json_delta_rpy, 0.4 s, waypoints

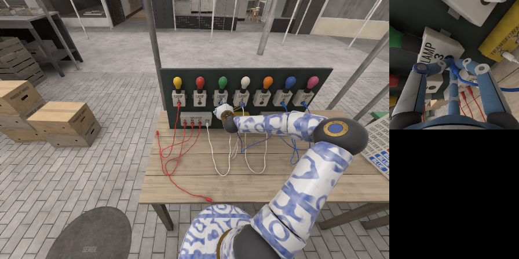R 703 -2 258, 94 1 -35, -35 1 -94, 11, tips 0 -16 146, 11 5 146, -11 6 146. Base. Head 0 46. Camera 21 150 775, 70 0 -72, 0 -100 0

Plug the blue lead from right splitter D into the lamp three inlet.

{"arm": {"position": {"x": 14.3, "y": 0.5, "z": 1.5}, "rotation": {"roll": 0.0, "pitch": 4.0, "yaw": 0.0}, "grip": 0.09, "thumb": {"thumb_x": 0.0, "thumb_y": 21.7, "thumb_z": -12.4}, "index": {"index_x": -29.2, "index_y": -15.5, "index_z": -22.0}, "middle": {"middle_x": 27.3, "middle_y": -15.4, "middle_z": -21.1}}, "base": {"forward": -0.3, "left": 0.0, "turn_left": 0.0}, "head": {"pan": -0.1, "tilt": 0.0}}
